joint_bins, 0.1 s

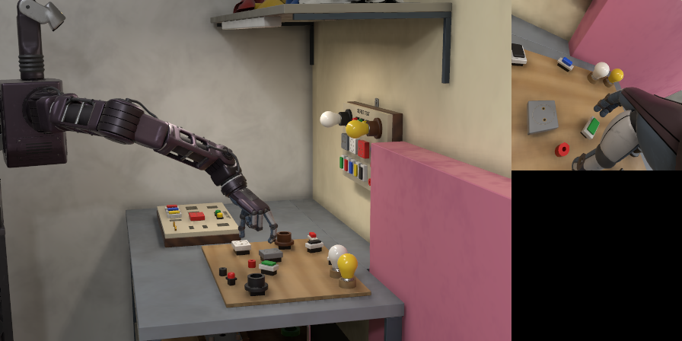R joints 97 73 -122 89 51 -56 89, 488 -488 92, 0 1 -100, 61 -79 -1, 68, tips 13 -1 104, 20 80 106, 6 79 105, -9 34 55, -18 33 50. Torso joints 713. Base. Camera -164 -2043 564, 38 91 -18, 92 -39 -2

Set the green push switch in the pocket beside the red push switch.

123 125 129 115 133 135 125 215 128 128 128 128 128 128 128 128 128 128 128 128 128 128 128 128 128 128 128
